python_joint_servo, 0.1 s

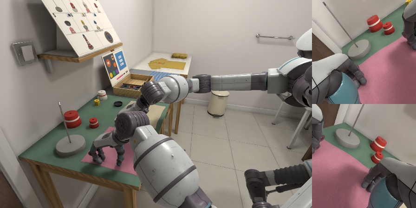R joints 109 18 -72 85 40 -84 62, 888 68 820, 0 0 -100, 100 -1 0, 56, tips 21 20 153, 30 96 154, 6 96 154. L joints 92 43 -46 94 45 -79 34, 889 266 822, 0 0 -100, -100 3 -1, 56, tips 21 -19 153, 30 -96 155, 6 -96 154. Torso joints 285. Base. Camera 611 691 1359, 19 -85 -49, -97 -24 3
right.servo_j([1.908, 0.310, -1.257, 1.490, 0.697, -1.468, 1.090])
right.gripper.move(0.056)
right.move_thumb(0.021, 0.020, 0.153)
right.move_index(0.030, 0.096, 0.154)
right.move_middle(0.006, 0.096, 0.154)
left.servo_j([1.609, 0.747, -0.796, 1.635, 0.782, -1.375, 0.591])
left.gripper.move(0.056)
left.move_thumb(0.021, -0.019, 0.153)
left.move_index(0.030, -0.096, 0.155)
left.move_middle(0.006, -0.096, 0.154)
torso.move(0.285)
base.move(0.000, 0.000, 0.000)

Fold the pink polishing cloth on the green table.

right.servo_j([1.904, 0.310, -1.259, 1.487, 0.696, -1.464, 1.090])
right.gripper.move(0.057)
right.move_thumb(0.022, 0.020, 0.153)
right.move_index(0.030, 0.096, 0.155)
right.move_middle(0.006, 0.097, 0.155)
left.servo_j([1.607, 0.744, -0.797, 1.630, 0.779, -1.369, 0.589])
left.gripper.move(0.057)
